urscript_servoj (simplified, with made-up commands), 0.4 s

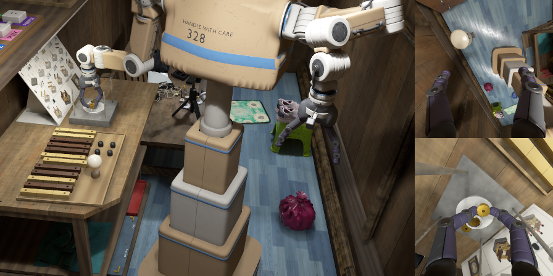R joints -2 5 101 82 -17 -87 -50, -21 -596 82, 0 0 -100, 82 -57 0, 18, tips 0 -18 146, 0 16 146. L joints 129 45 -125 92 -84 26 -140, 400 393 467, 0 0 -100, 0 -100 0, 126, tips 0 75 146, 0 -74 147. Torso joints 734. Base. Camera 1339 476 1113, -77 -29 -57, -40 91 7
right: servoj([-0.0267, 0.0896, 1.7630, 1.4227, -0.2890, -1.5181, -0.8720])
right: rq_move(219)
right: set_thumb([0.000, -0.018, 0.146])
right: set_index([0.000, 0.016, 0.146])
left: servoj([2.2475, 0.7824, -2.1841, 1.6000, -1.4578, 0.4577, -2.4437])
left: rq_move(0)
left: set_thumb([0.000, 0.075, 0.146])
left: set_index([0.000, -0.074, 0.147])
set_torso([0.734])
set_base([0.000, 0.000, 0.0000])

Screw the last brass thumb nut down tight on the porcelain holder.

right: servoj([-0.0373, 0.0948, 1.7457, 1.3762, -0.2799, -1.4757, -0.8646])
right: rq_move(250)
right: set_thumb([0.000, -0.006, 0.141])
right: set_index([0.000, -0.002, 0.139])
